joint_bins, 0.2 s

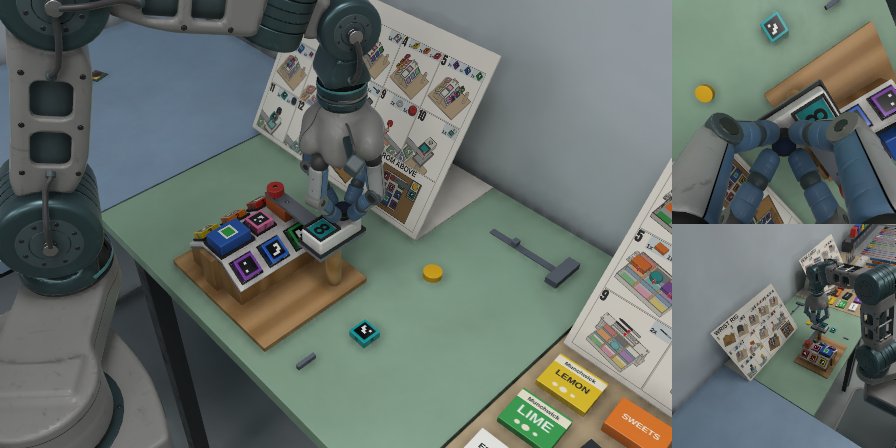R joints -50 73 8 105 0 66 -124, 490 -13 148, 0 0 -100, -18 98 0, 19, tips 0 -19 158, 19 0 158, 0 19 159, -19 0 158. Torso joints 574. Base. Camera 16 -527 747, 49 55 -67, 74 -67 -1

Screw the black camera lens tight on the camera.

128 128 128 128 130 128 127 5 128 132 125 122 128 124 128 120 123 134 128 124 128 128 128 128
